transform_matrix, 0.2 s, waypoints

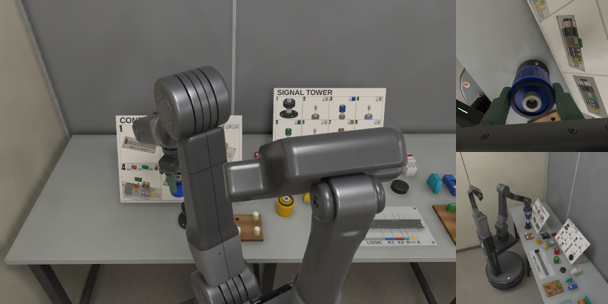R 447 -34 163, 0 0 -100, 65 -76 0, 56. Base. Camera -301 175 918, 69 -35 -64, -45 -89 0
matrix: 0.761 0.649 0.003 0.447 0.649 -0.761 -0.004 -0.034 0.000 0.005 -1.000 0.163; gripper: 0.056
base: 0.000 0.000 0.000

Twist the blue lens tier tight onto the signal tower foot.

matrix: 0.761 0.649 0.003 0.425 0.649 -0.761 -0.003 -0.052 0.001 0.005 -1.000 0.153; gripper: 0.051
